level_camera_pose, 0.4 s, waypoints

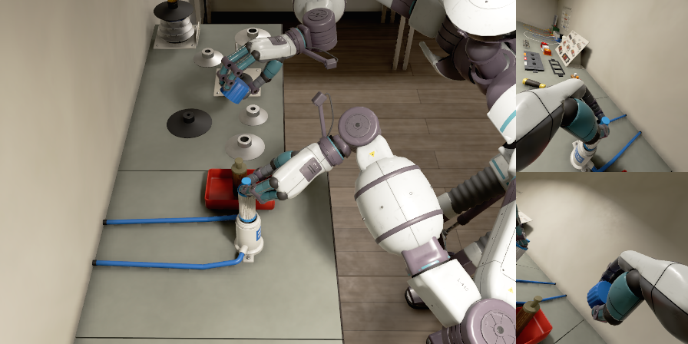R -61 883 1184, -65 71 -29, -60 -71 -38, 48, tips 21 23 153, 29 92 154, 6 92 155. L -27 912 886, -76 58 30, 36 -1 93, 2, tips 22 -42 153, 24 -73 154, 9 -55 78. Camera 1114, -1 70 71, 100 1 0
R485721546435571471440429462048t500500500i500500500m500500500 L493728472424558530536499593002t500500500i500500500m500500500

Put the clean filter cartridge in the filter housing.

R485721546435571471440429462033t503531492i499480495m501491498 L493730472424558530536499593000t501492497i501505499
